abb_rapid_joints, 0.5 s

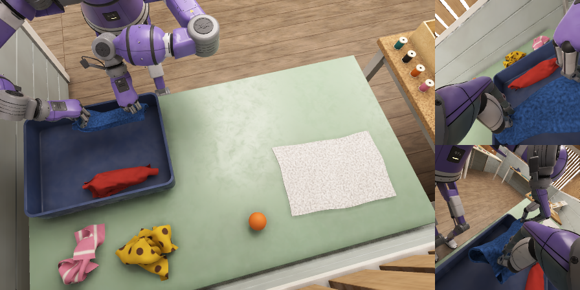R joints 94 57 -61 106 110 -80 -56, 440 -161 157, 0 0 -100, -19 98 0, 2, tips 24 39 124, 22 57 127, 4 53 125, -12 47 122. L joints 115 24 -90 126 52 -103 107, 440 10 157, 0 0 -100, -99 -16 0, 1, tips 9 -32 124, 21 -47 125, 4 -49 126, -13 -48 122. Torso joints 405. Base. Camera 981 182 1040, -36 9 -93, 24 97 1
T_ROB_R: MoveAbsJ [94.0,56.7,-61.2,105.6,110.1,-80.1,-56.3], vmax, fine, tool0;
T_ROB_R: g_MoveTo 1.8;
T_ROB_R: Set_thumb [24.2,38.6,124.2];
T_ROB_R: Set_index [22.1,57.4,127.2];
T_ROB_R: Set_middle [4.2,53.4,125.1];
T_ROB_R: Set_ring [-12.4,47.5,121.9];
T_ROB_L: MoveAbsJ [115.5,24.5,-90.3,126.3,52.2,-102.9,106.9], vmax, fine, tool0;
T_ROB_L: g_MoveTo 0.7;
T_ROB_L: Set_thumb [9.4,-32.3,123.6];
T_ROB_L: Set_index [20.8,-47.3,124.6];
T_ROB_L: Set_middle [4.0,-48.6,126.5];
T_ROB_L: Set_ring [-12.9,-47.6,121.7];
Set_torso [405.1];
Set_base [0.0,0.0,0.0];

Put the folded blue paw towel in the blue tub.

T_ROB_R: MoveAbsJ [88.4,57.1,-62.4,103.5,107.2,-76.6,-61.7], vmax, fine, tool0;
T_ROB_R: g_MoveTo 0.0;
T_ROB_R: Set_thumb [19.7,71.5,107.2];
T_ROB_R: Set_index [18.6,31.0,115.2];
T_ROB_R: Set_middle [4.3,44.7,120.0];
T_ROB_R: Set_ring [-12.4,47.3,121.8];
T_ROB_L: MoveAbsJ [110.9,22.6,-96.0,124.0,44.9,-99.8,109.2], vmax, fine, tool0;
T_ROB_L: g_MoveTo 0.0;
T_ROB_L: Set_thumb [18.8,-66.9,108.3];
T_ROB_L: Set_index [18.6,-28.2,115.0];
T_ROB_L: Set_middle [4.9,-37.1,119.6];
T_ROB_L: Set_ring [-12.9,-48.3,121.7];
Set_base [0.0,0.1,0.0];
